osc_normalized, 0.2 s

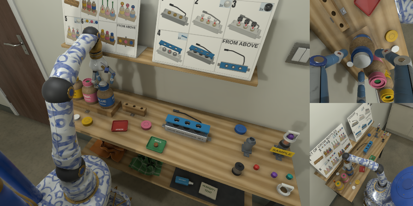R 470 86 193, 1 -2 -100, -50 87 -2, 70, tips 0 -43 146, 37 21 146, -37 21 146. Base. Camera -172 -458 747, 70 27 -66, 36 -93 0

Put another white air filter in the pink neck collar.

[0.000, 0.001, 0.042, 0.000, 0.000, 0.000, 0.02, 0.000, 0.000, 0.000, 0.000, 0.000, 0.000, 0.000, 0.000, 0.000, 0.000, 0.000, 0.000]
